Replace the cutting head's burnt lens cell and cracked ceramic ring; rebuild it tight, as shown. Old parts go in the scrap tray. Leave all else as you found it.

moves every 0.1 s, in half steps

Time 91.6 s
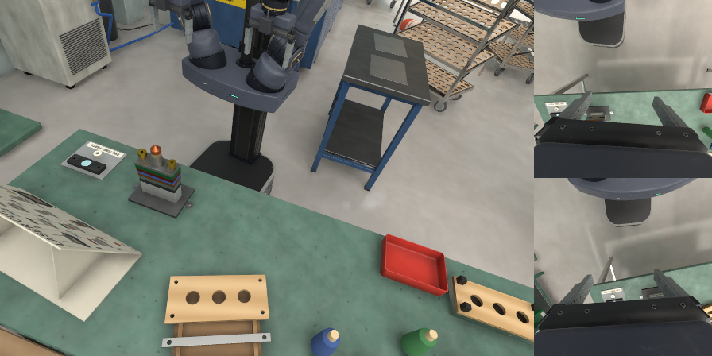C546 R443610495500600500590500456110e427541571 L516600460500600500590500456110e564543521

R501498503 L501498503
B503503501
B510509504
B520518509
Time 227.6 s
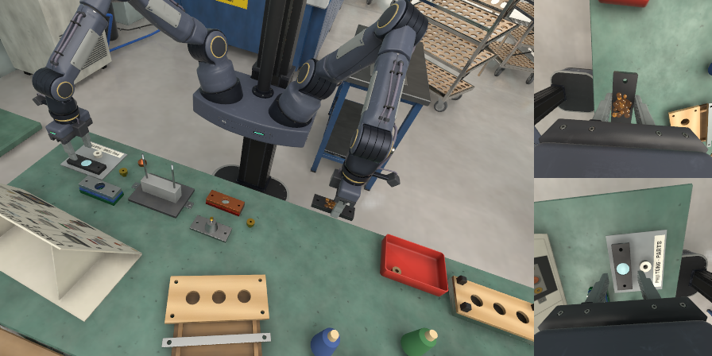C546 R383678425500600500532500595052e411572481 L573654371500600500468500405038e591558438

L606512476
L606512476
L609514475
L608514477
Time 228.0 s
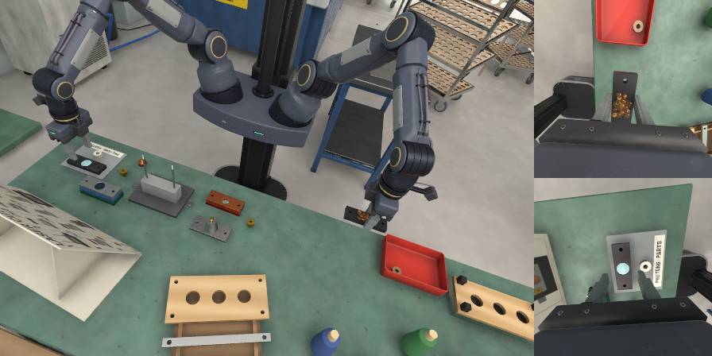C546 R383678425500600500532500595052e411572481 L596657366500600500468500405038e598563435

L608514477
L604514475
L604518475
L606522476
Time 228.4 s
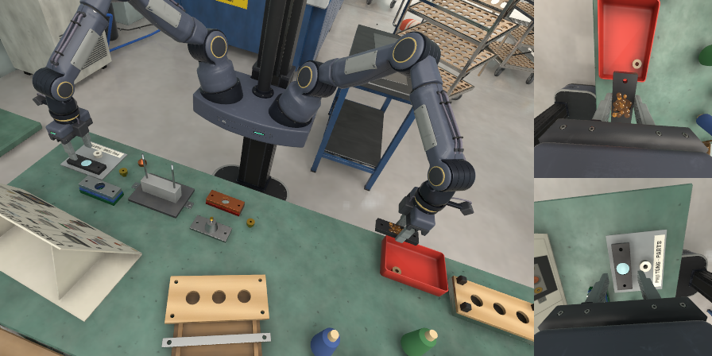C546 R383678425500600500532500595052e411572481 L619661360500600500468500405038e605572431

L602524478
L594528480
L568532485
L532532494
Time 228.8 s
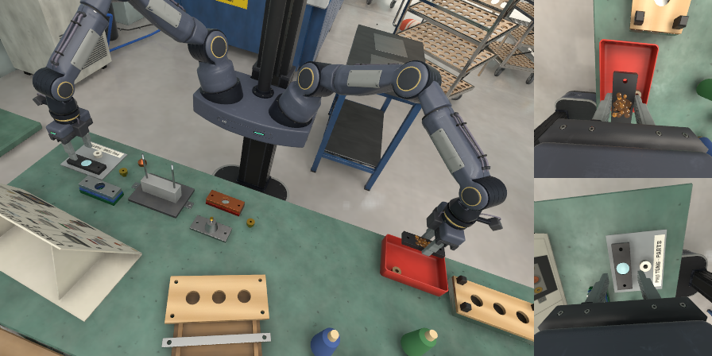C546 R383678425500600500532500595052e411572481 L638668356499600501468500405038e611585425

R499500502 L508522498
hold
hold
hold
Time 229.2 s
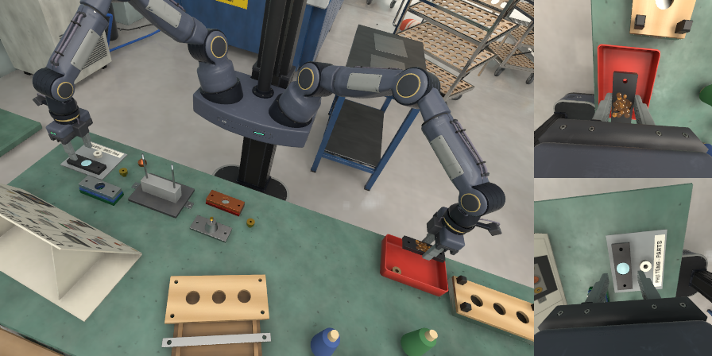C546 R383678424500600500532500595052e411572480 L639671355500600500468500405038e612587425

hold
L498498503
L495496504
hold
hold
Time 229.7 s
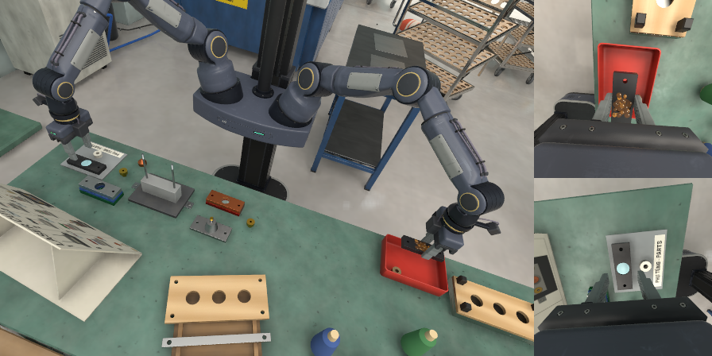C546 R383678424500600500532500595052e411572480 L639671356500600500468500405038e611587425

hold
R499500502500500500496
hold
L499500502
R495510504 L500512504
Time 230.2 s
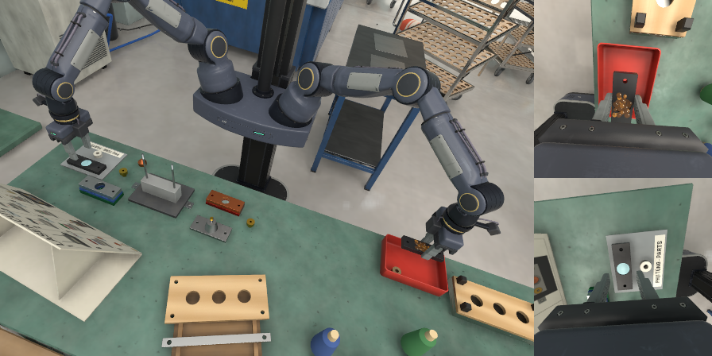C546 R383678424500600500532500595048e411572480 L639671355500600500468500405038e611587425

R491526506 L500526504
R494546506 L500550504
R498556503 L500568504
R499548502 L501572503
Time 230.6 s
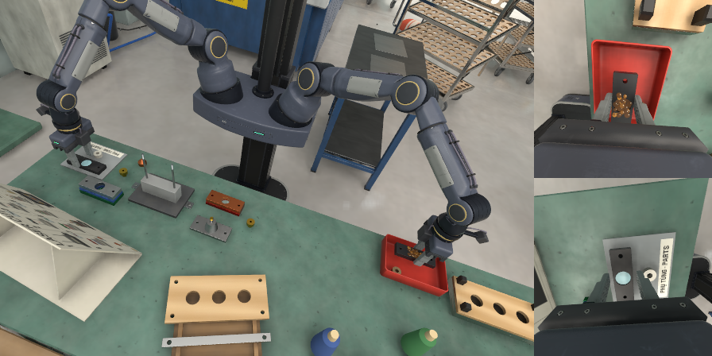C546 R382688425500600501532499595048e409577478 L639683356500600500468500405038e613591423

R501534503 L501562503
R501516503 L499544502
L499528502
L499510502
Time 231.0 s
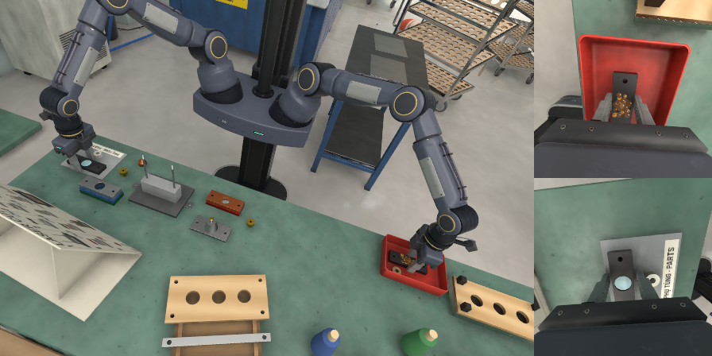C546 R382691425500600501532499595048e408580477 L639692356500600500468500405038e613597421

hold
hold
R500500500500498500460 L501500503500500500510
R500500500500498500460 L501500503500500500507
R501500503500500500460
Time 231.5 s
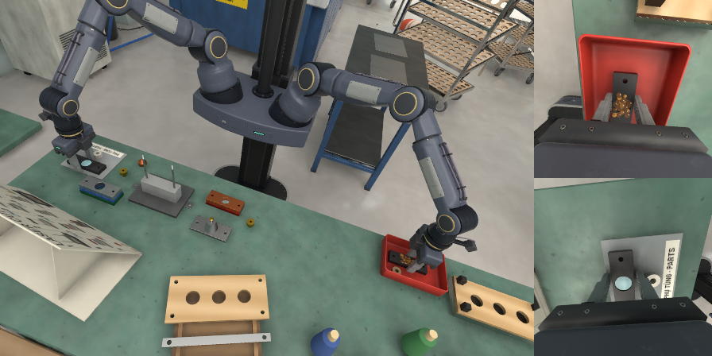C546 R382692425500600501532499595041e408580476 L639692356500600500468500405038e613598421

R501498503500500500460
R501496503 L499494502
R499484502 L499474502
R502468501 L499450502
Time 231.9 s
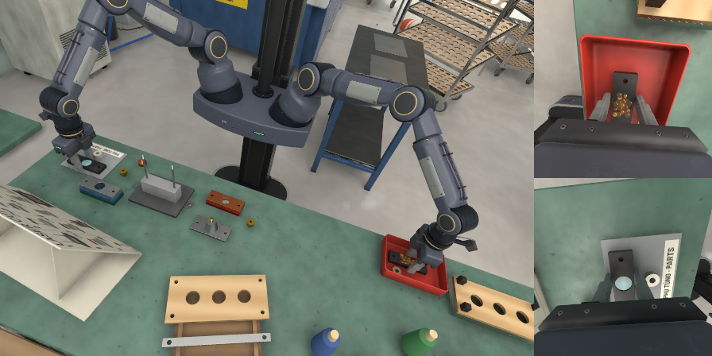C546 R382691425500600501532499595038e408579477 L639691356500600500468500405045e613597421

R511438497 L496436502
R523412493 L490434505
R541404487 L462444512
R555414482 L430458523
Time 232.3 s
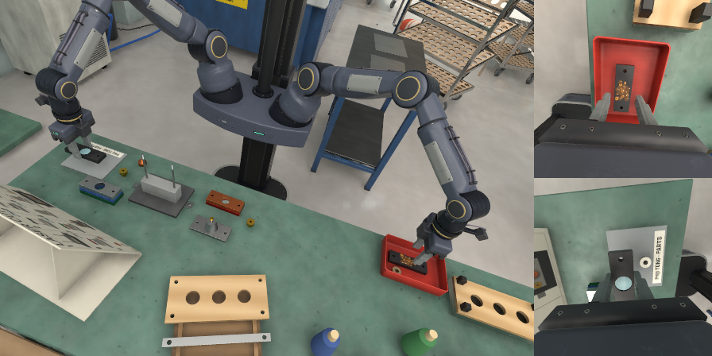C546 R387675423500600500532500595038e413570481 L635678357500600500468500405045e611587424

R568422476 L405470529500502500500
R575428473 L396476532
R579436473 L398482534
R582442473 L396482532
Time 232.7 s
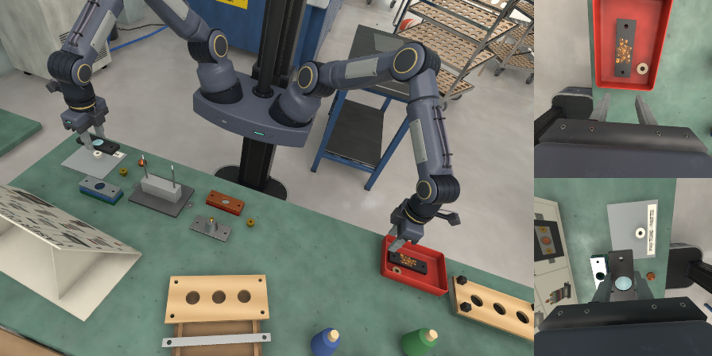C546 R402660418500600501532499595038e421561482 L615673363500600500467500405045e604573429

R586446470 L393484533
R589452470 L395486534
R591456469 L395488534
R591462469 L396490532
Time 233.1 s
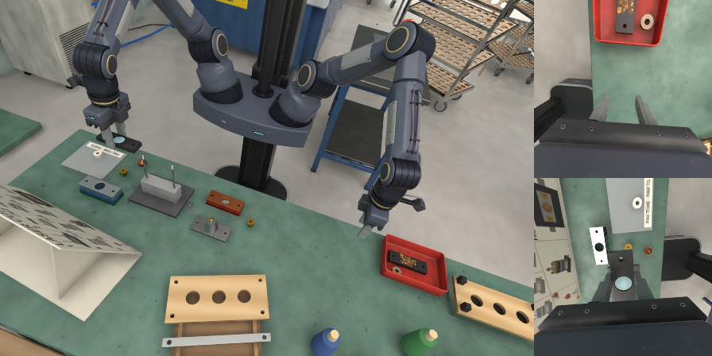C546 R421650411500600501532499595038e429557481 L592670370500600500467500405045e597565433

R595466467 L393490533
R595476467 L395490534
R585492472 L392492535
R567508478 L395494534500502500500
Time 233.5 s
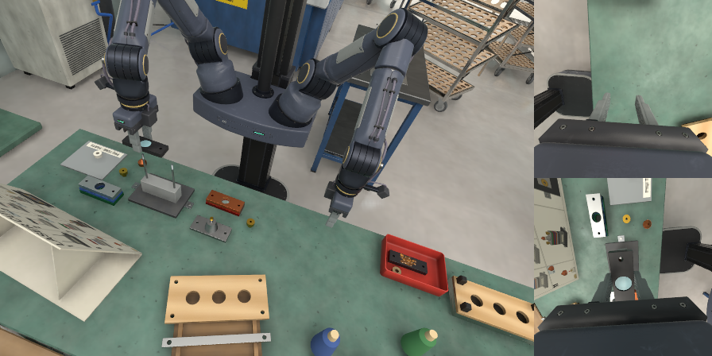C546 R441645404500600501532499595038e436556476 L570669376500600500467500405045e589560434

R538520488 L395494534
R514526497 L393494533
R501518503 L390496534
L395496534
